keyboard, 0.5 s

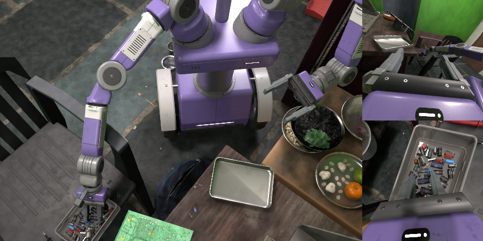R -311 1265 255, -7 79 -61, -99 0 10, 38. L 281 874 498, -88 7 -47, -48 -12 87, 94. Camera 1739, 0 89 45, 100 0 0

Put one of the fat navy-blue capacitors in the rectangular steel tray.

R> x13
